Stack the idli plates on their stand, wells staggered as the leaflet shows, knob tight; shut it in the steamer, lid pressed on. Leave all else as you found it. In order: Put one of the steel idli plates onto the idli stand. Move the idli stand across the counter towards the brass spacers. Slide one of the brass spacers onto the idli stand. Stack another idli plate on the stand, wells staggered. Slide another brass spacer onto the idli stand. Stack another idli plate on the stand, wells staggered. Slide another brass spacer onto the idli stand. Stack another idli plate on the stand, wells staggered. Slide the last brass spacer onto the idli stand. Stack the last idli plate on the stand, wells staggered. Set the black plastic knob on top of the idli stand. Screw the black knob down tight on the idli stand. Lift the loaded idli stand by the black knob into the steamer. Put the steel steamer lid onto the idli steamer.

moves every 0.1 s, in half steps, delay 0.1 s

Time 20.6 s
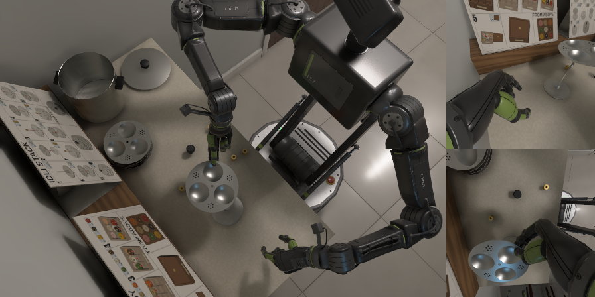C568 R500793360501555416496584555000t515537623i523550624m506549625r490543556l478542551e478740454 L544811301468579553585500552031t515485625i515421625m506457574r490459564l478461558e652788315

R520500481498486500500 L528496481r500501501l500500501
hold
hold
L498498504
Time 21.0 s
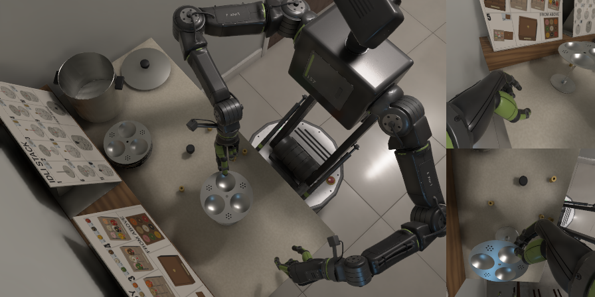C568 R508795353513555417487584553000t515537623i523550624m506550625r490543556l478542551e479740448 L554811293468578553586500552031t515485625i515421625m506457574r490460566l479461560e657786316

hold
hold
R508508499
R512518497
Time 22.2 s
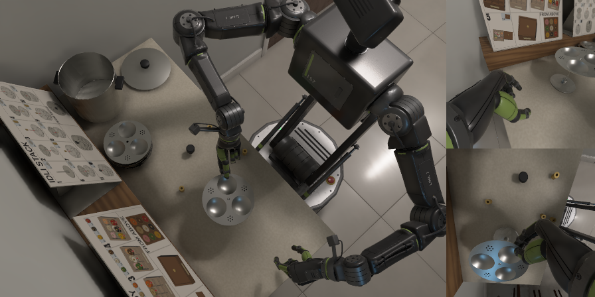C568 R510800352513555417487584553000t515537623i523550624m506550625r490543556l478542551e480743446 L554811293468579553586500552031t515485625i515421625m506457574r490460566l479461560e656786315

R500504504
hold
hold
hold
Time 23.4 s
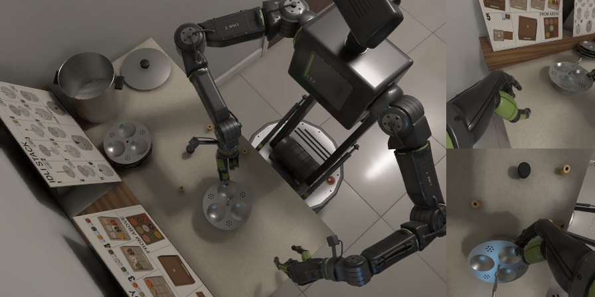C568 R510820351514561422489580560000t514538623i523550624m506550625r490543556l478542551e480752442 L554811293468579553586500552031t515485625i515421625m506457574r490460566l479461560e656786315

R500526504502500500500
R500514502502500500500t500517493i499495498m499487492
R500506502
hold
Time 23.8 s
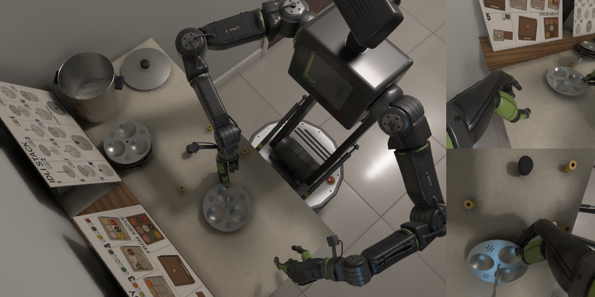C568 R510825351515562423490578561000t514538623i523550625m506550625r490543556l478542551e481754439 L554811293468578553586500552031t515485625i515421625m506457574r490460566l479461560e656786315

hold
Rm500489493
hold
hold
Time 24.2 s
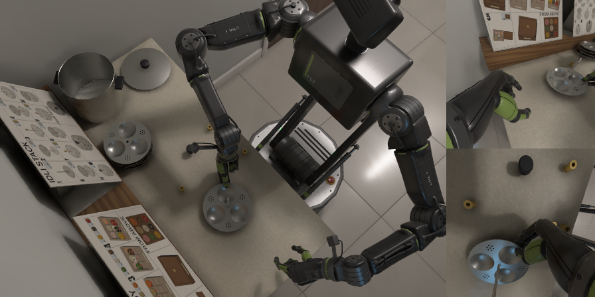C568 R510825351515562423490578562000t514538623i523550625m506550624r490543556l478542551e481755439 L554811293468579553586500552031t515485625i515421625m506457574r490460566l479461560e656786315

R500496504
hold
hold
hold
Rt500509497i499498499m499493496
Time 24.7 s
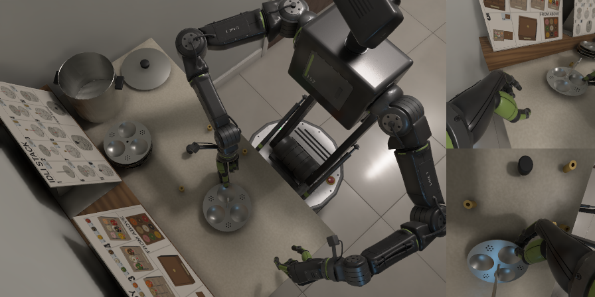C568 R510825351515562423490578562000t514538623i523550625m506550625r490543556l478542551e481755439 L554811293468578553586500552031t515485625i515421625m506457574r490460566l479461560e656786315

R500496504t500501500i500499500m500499500
Rt500498500i500502500m500502500
R498496504t500496500i500504500m500505500
R498494504t500490500i501513500m500513499r500499502l500499501
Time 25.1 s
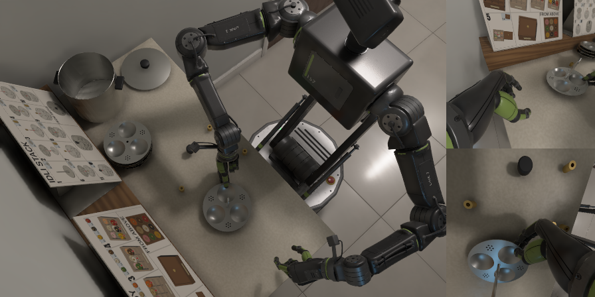C568 R510825352515562423490578562001t514535624i523551625m506551625r490543556l478542551e481754440 L554811293468578553586500552031t515485625i515421625m506457574r490460566l479461560e656786315

Rt500488500i500515500m500516500r500496504l501498505
R501494508t501494501m500512501r500499505l500498504
R499490512i500505500r500499503l501498506
R496486519i500501501r500501505
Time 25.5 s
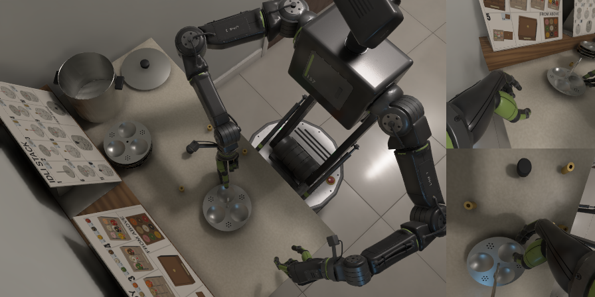C568 R510824353515562423490578561026t515525624i523566625m506567625r490541560l478540555e481754440 L554811293468578553586500552031t515485625i515421625m506457574r490460566l479461560e656786315

R497482525l501500504 L499496506
R496478531l500500502 L487488526498504500500
R492472535502506498500r500500502 L474480550498510500500
R479460529503534496500l500500501 L457486578500514500500
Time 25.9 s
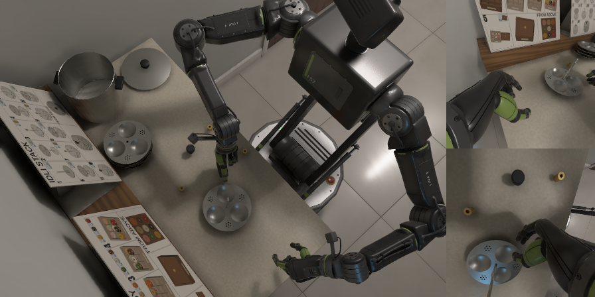C568 R509820358514562423490578562025t515527625i524566626m506567625r490541564l479539559e480752445 L552809297469579553587500550031t515485625i515421625m506457574r490460566l479461560e656786315

R464450520505562493500 L446494599500516500500
R446462519507574493500r500499501 L443498608500516500500
R434480520509576491500e498484504 L440498606500516500500e472516499
R428490521507576491500e500488504 L441498608500518500500e436530504
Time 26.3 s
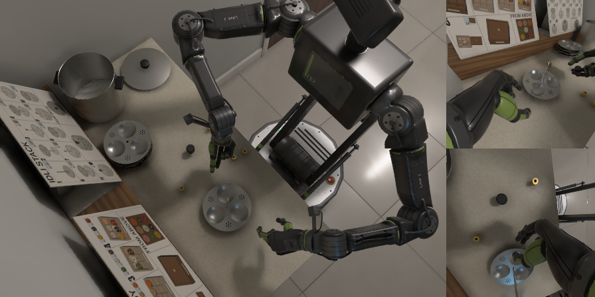C568 R498812363483566427524575562025t515527625i524566626m506567625r490541566l478539560e479748449 L540809318476579556592500539031t515485625i515421625m506457574r490460566l479461560e648790315

R424494521507576493500 L441498608500518500500
R424498521509576493500 L441500610502518500500
R422494520507576493500 L442496606500516500500
R422496518507576493500 L442498606500516500500
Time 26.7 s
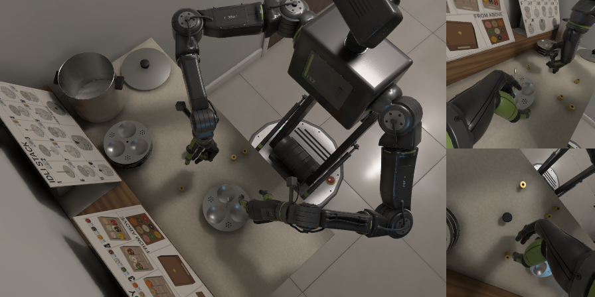C568 R482812367455572447557569546025t515527625i524566626m506567625r490540566l478539560e479746450 L529809338483579559596500528031t515485625i515421625m506457574r490460566l479461560e633797317

R422496518507578493500 L443498608500518500500
R422496518507576493500 L441498608500518500500
R420496518507576493500 L442498606500516502500
R419496516507576493500 L442498606500516502500
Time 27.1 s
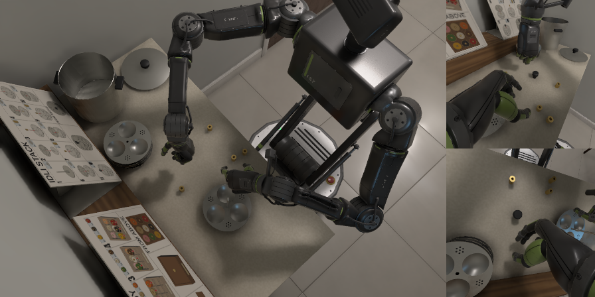C568 R461812373440579489579561504025t515527625i524566626m506567625r490540566l478539560e479747447 L514809365492579561599499513031t515485625i515421625m506457574r490460566l479461560e614801322

R421496516507572493500 L443498608500516500500
R439504513505552495500 L442498606500516500500
R461512509504532498500 L446504601500516502500
R482508504502514502500 L456530586500512502500
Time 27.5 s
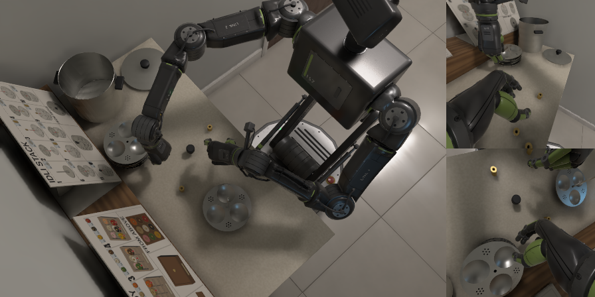C568 R446813377447583520577556470025t515527625i524566626m506567625r490540566l478539560e481749439 L501809388500579562600499501031t515485625i515421625m506457574r490460566l479461560e595802332

R498500502 L469556564500508502500
L482564538
L492556519
R504496500500500500500 L499532506
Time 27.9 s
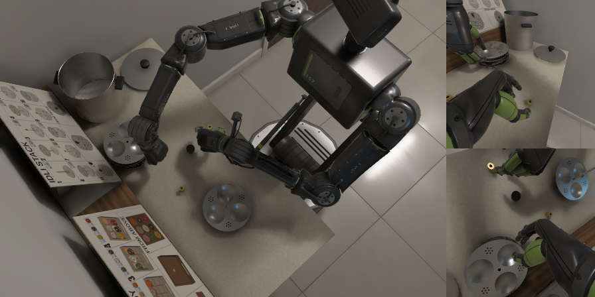C568 R444814377448582523575557468025t515527625i524566626m506567625r490540566l478539560e482750437 L495820401504579561600500495031t515485625i515421625m506457574r490460566l479461560e587805342

R502498500 L502510502500500500500
R502498500
hold
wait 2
R504496498 L504498498
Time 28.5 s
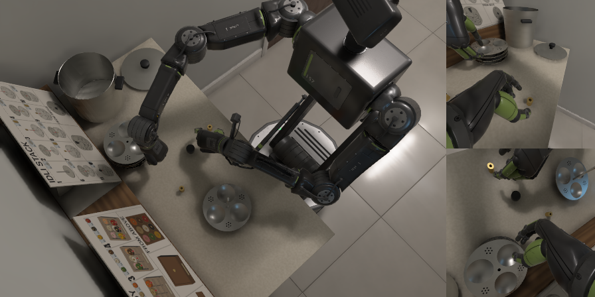C568 R444814377448582523576557468025t515527625i524566626m506567625r490540566l478539560e482750437 L494823401503579561600500495031t515485625i515421625m506457574r490460566l479461560e587806344

R506496497
L504496498
hold
hold
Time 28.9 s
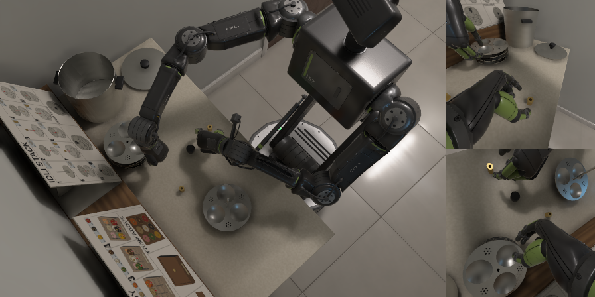C568 R445814377448582523576557468025t515527625i524566626m506567625r490540566l478539560e482750437 L495823401503579561600500495031t515485625i515421625m506457574r490460566l479461560e587806343

hold
R500518504 L503514510t500495500i500504501
R497536506 L502528520
R497536506 L503532526t500495500i500505500
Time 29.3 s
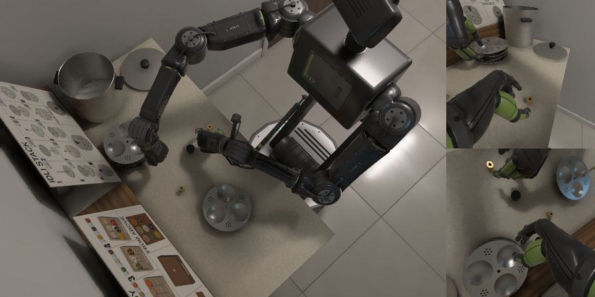C568 R444817377448582523575557468025t515527625i524566626m506567625r490540566l478539560e482751437 L495825402503579561600500495028t515483625i515423626m506457574r490460566l479461560e588806344

R498524502 L503530522t500499500i500502500
R500516502 L504520516t501491498i501509498m500500499r500500499l500500499
R504510502 L505510509t500497500i500503500m499500500r500499500l501500500
R512504497 L505504505t501489498i501511498m500500499r500500499l500500499
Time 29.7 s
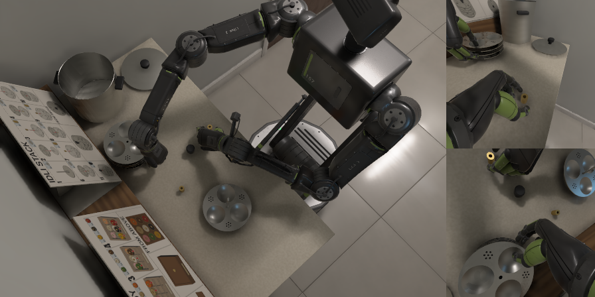C568 R443823378448582523576557468025t515527625i524566626m506567625r490540566l478539560e482754436 L495831406503579561600500495022t515479624i516428625m507457574r490460566l479461560e588809348

R517498494 L502500502t499502501i499498501m500500501r500500501l500500501
R519496494
R517498494
R512498497 Lt500502500
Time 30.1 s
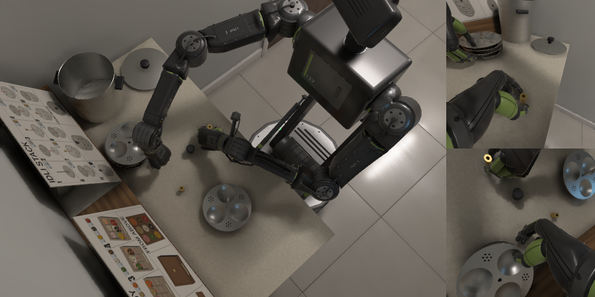C568 R446823377448582523575557468026t515526625i524566626m506567625r490540566l478539560e482754436 L495832407503579562600500495018t515476624i515430626m506457575r490460567l478461560e588809348

Lr500500499
R504496500t500501499
Rt500502499
Lt500495500i500506500
hold
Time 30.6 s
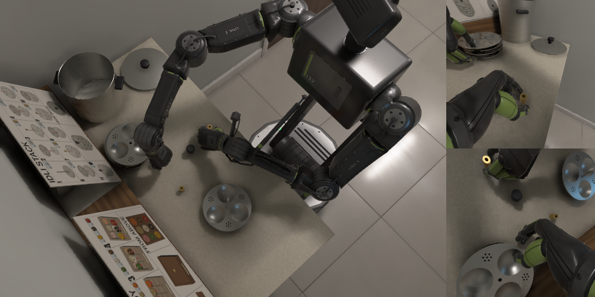C568 R447823376448582523575557468025t515527624i524566626m506567625r490540566l478539560e482754436 L495832407503579561600500495019t515477624i515429626m506457575r490460566l478461560e588809348

Li500506500
Lt500496500i500506500
Lt500496500i500506500
Lt500496500i501507500
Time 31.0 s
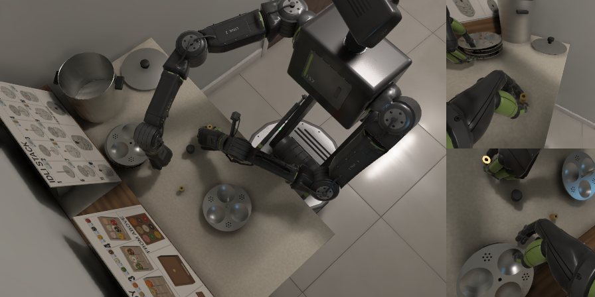C568 R447823376448582523576557468025t515527624i524566626m506567625r490540566l478539560e482754436 L495832407503579561600500495009t515471624i515437626m506457575r490460566l478461560e588809348

Lt500496500i501507500
Lt500499500i501503499m500500499l500500499
Rt499501501 Lt500495498i501506497m500500498r500500499
Lt501490497i502510496m500500497r500500497l501500497
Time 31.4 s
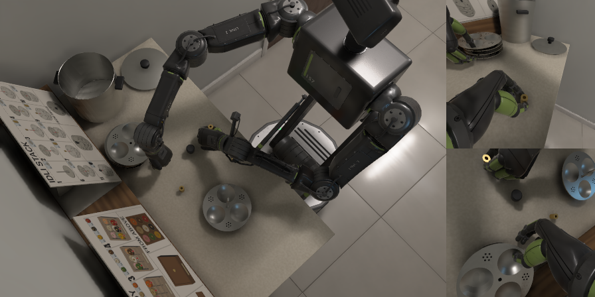C568 R447823376448582523576557468025t515527624i524566626m506567625r490540566l478539560e482754436 L495832407503579562600500495006t515470625i516441626m506457574r490460566l478461560e588809348

Lt501487496i501511496m500500497
Lm500500497r500500497l501499497
Lm500500497r500500497l501500497
Lm500500497
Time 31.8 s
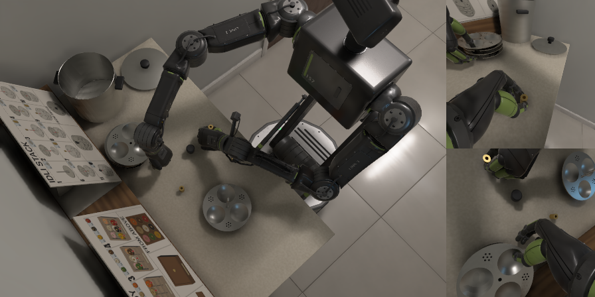C568 R447823376448582523576557468025t515527625i524566626m506567625r490540566l478539560e482754436 L495832407503579561600500495005t515469624i516442625m506456571r490460563l479461557e588809348

Rt500500499 Lm500500497r500500497l500500498
hold
Lm500500497r500499497l500500498
hold
Rt501501500 Lt502489497m500500497l500499498
Rt501505500i500494500m500495500 L504492498m500500497r499499498
R506498499 L505468491500498500500
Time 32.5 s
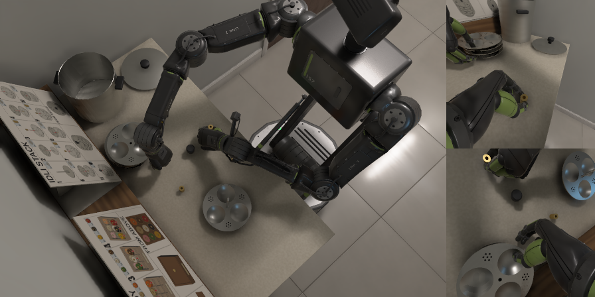C568 R447823376448582523576557468025t515527624i524566626m506567625r490540566l478539560e482754436 L495832407503579561600500495005t515469624i516442625m507456565r491459558l479460552e588809348

R506498497500500502500t500499500i500494500m500495500 L507442477500494500500
R506498497501500506500t500498500i500494500m500495500 L514424452500482500500m500499499r500498499l500499499
R506498499503500508500i500494500m500495500 L521418427500470500500
R504498502503500508500i500493500m500495500 L526420414500460500500
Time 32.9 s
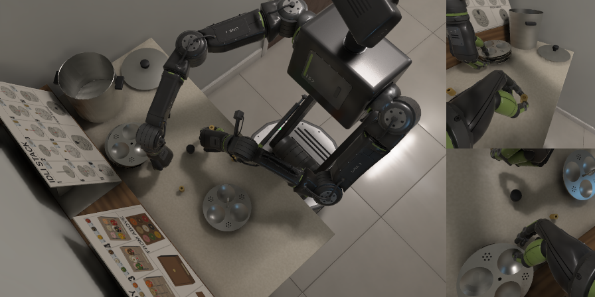C568 R448823376446581523574559468018t515527624i524558626m506560626r490540566l478539560e482754436 L496819399497579561600500505005t516469624i516442625m507456563r490458556l478459551e589807344

R504498500503500508500i500493500m500495500 L525422410500456500500
R502498502503500510500m500495500 L525422410500456500500
R502496500503500510500m500494500e503488494 L525424410500456498500
R502496500503500508500t500506499i499497499m500498499 L525430410498454498500
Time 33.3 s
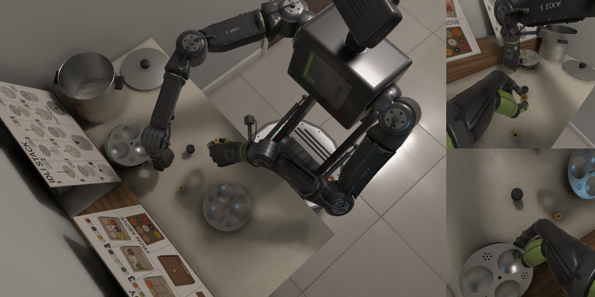C568 R448823376441576525570564469011t515527624i524551626m506554626r490540566l478539560e482753436 L501802379476579557593500538005t516469624i516442625m507455563r490457556l478458551e596806335

R504496500503500508500t501516496i498493497m500495497r500500498l501500498 L525438406498452500500
R504498502505500507500t500507500i500500499m500499500r500500501l501500500 L528462400500450500500
R502494502503500506500t500505499i500498499m500498499r499500500 L529482394500448500500
Rt501512496i498492497m499494497r500500498l500500499 L531498389500446498500e530502478
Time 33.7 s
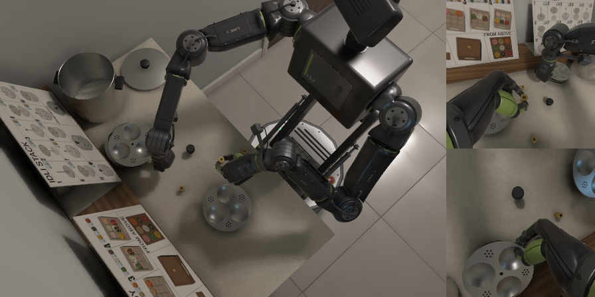C568 R447823376437572527566569471000t515534624i523549625m506550624r490540566l479539559e483751435 L506791357457579545572501569005t516469624i516442625m507455563r490457556l478458551e600802330

R502492500t503523490i496486494m499489493l500500497 L529506392500448498500
R504470500500500502500t503525489i495485493m499489494r500500497 L523508411498458498500
R502446500502500504500t503525489i495485493m499489495r500500497l501500497 L517506438498468498500
R502436502502500504500t502518493i496488494m500493497r500500497 L510504469500482500500
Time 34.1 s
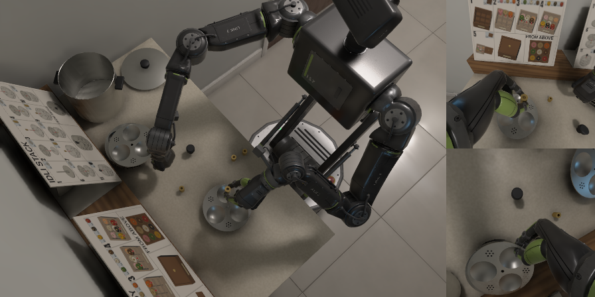C568 R448819376435571527565570471000t515536623i523547624m505547623r490540563l479539557e482750436 L511792335445579527545500589005t516469624i516442625m507455563r490457556l478458551e606803327

R502438502502500504500i496489495l501501498 L505500491
R502460502t503523490m499492495r500500497l500501498
R502486502t504527488m499491494l500500498
Rt505528487i496489494m500490494r500501497l500500498
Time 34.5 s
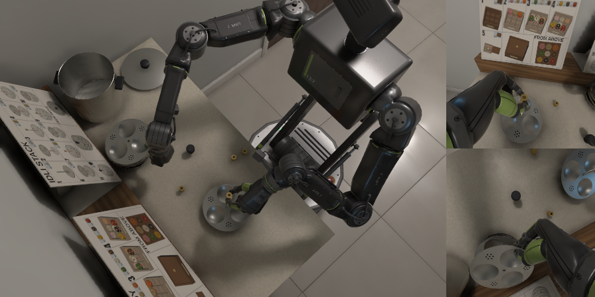C568 R448809376434570528564572472000t514534623i522545624m505547623r490540560l479540554e482744436 L511793332443579525540500592005t516469624i516442625m507455563r490457556l478458551e607803327

Rt505528488l500501498
Rm498491495
L502498502
Rt504527488i495486493r499501499l500501499
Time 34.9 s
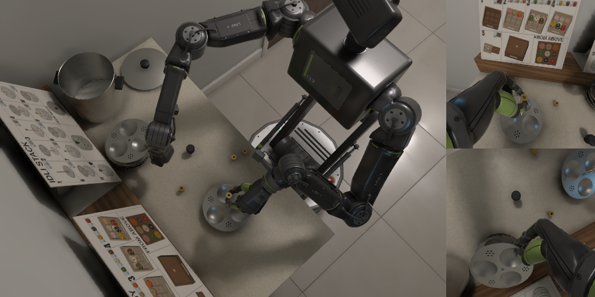C568 R448809376434570528564572473000t515535623i523546624m506547623r490541557l479541552e482744436 L511793332443579525540500592005t516469624i516442625m507455563r490457556l478458551e607803327

R502498504 L500500504
hold
Rr500502499
hold
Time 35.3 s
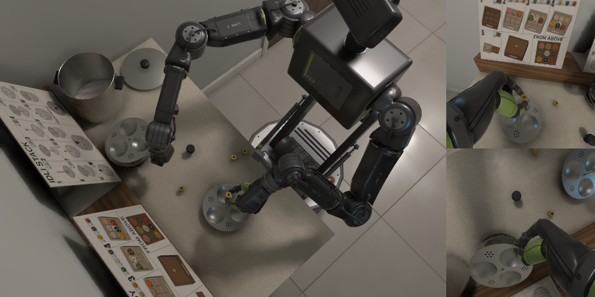C568 R448809376434570528564572472000t515535623i524545624m507547623r490542556l478542551e482744437 L511793333443579525540500592005t516469624i516442625m507455563r490457556l478458551e607804327

hold
L502504500
L502512502
L502514502
L502510500
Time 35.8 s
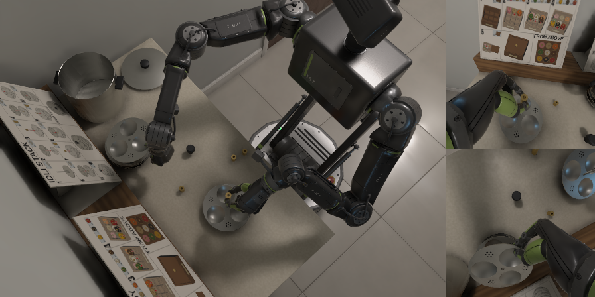C568 R448809376434570528564572473000t515535623i524545624m507547623r490543556l478542551e482744437 L511794333443579525540500592005t516469624i516442625m507455563r490457556l478458551e608804327

L502508500
L502508502
L502508502
L502508500
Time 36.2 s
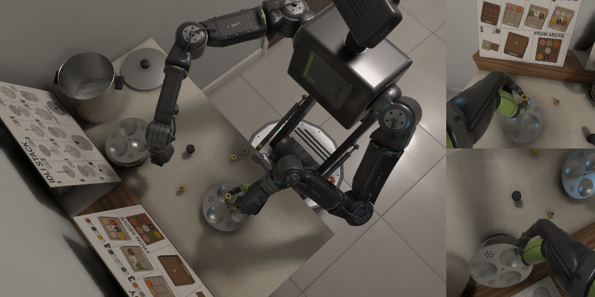C568 R448809376434570528564572473000t515535623i524545624m507547623r490543556l478542551e482744437 L511797333443579525540500592005t516469624i516442625m507455563r490457556l478458551e609805328

Rt505527488
hold
hold
L502516502
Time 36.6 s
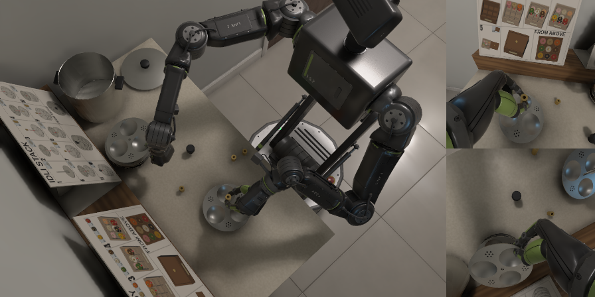C568 R448809376434570528564572473000t516535623i524545624m507547623r490543556l478542551e482744437 L511798333443579525540500592005t516469624i516442625m507455563r490457556l478458551e610806328

L504536502
L504552502e527514509
L504564502
L504570500
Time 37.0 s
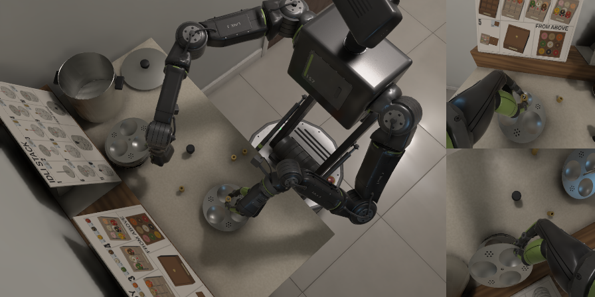C568 R448809376434570528564572473000t516535623i524545624m507547623r490543556l478542551e482744437 L511805333443579525540500592005t516469624i516442625m507455563r490457556l478458551e614808330

L502566500
L502552502
L504538502
L504524500
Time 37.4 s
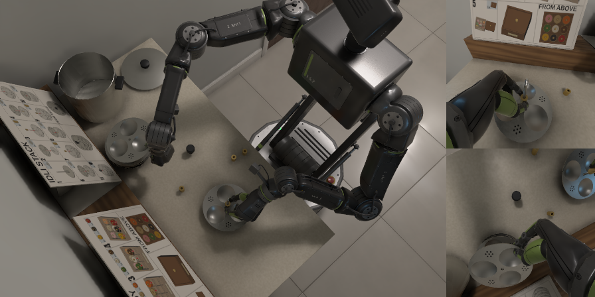C568 R448809376434570528564572473000t516535623i524545624m507547623r490543556l478542551e482744437 L511820333444579525540500592005t516469624i516442625m507455563r490457556l478458551e620812334

L502516500
hold
hold
Lt500488497
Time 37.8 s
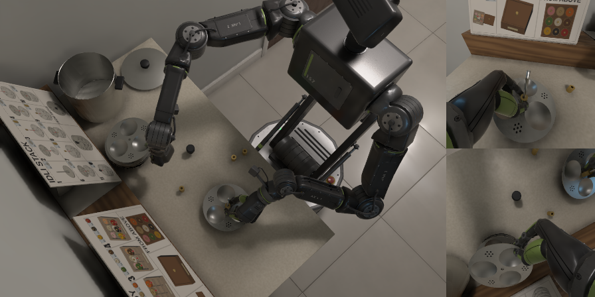C568 R448809376434570528564572473000t516535623i524545624m507547623r490543556l478542551e482744437 L511824332443579525540500592005t516469624i516442625m507455563r490457556l478458551e621813335

Rt506528487i494487493m498490494
L502498502
hold
Rt505525489i495487494m500492495 Lt500494498i501505498
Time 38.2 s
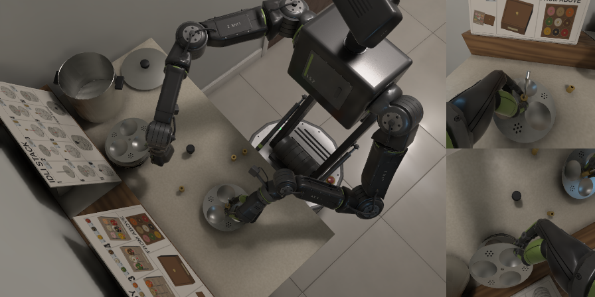C568 R448809376434570528564572473000t516535623i524546624m505546623r490543556l478542551e482744437 L511824332443579525540500592005t516469624i516441625m507455563r490457556l478458551e621813335

Rt505524490i495488494 L502496502t500501500i500501500
R518492496498496504500t505523490m501493496 Lt500503500i500498500
R544486485499488506500t505522491i497489495m501494497 L504494500t500504500i499496500
R574478475499478508500 L515486494t500510500i499488500m500500502r500501502l500501501e508492487
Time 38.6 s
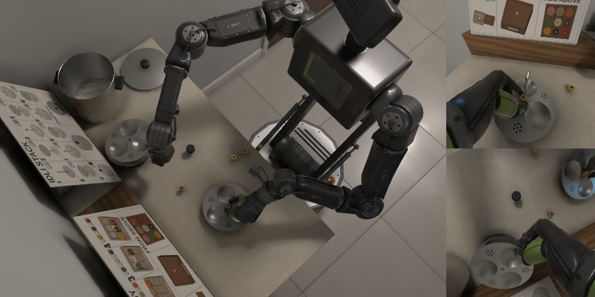C568 R449809376433569527564572473000t516535623i523545624m505546623r490543556l478542551e482744437 L511824333443579525540500592008t515470624i516440626m507455563r490457556l478458551e621813335

R597470466499472510500t504521491m498495497 L535474486t500514500i500481500m500503504r500503503l500500503e523486477
R608466463499468512500 L547450474i500485500m500500505r500502506l500501503e530478468
R610466460499466512500t504521492 L554424463i500492500m500500506r500501504l501502506e529468458
R604468463497468512500m500497499 L561418452t500502500i500499500m500500506r500500503e539460455
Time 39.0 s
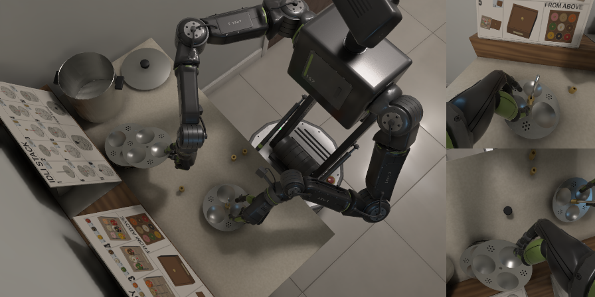C568 R468803368424564512562577485000t516535623i519547624m505545622r490543556l478542551e483739436 L517818329443579525540500592027t515483624i515423626m507457566r490460559l478459553e626811331

R602470463497468512500 L570436445m499500506r500500502l500500503e559456459
R602474461499466510500 L579462436r500500502l500500502e584454466
R602482461499466506500 L588484429r500500502
R600492462498466504500e534484448 L594494424m500500501r500500502
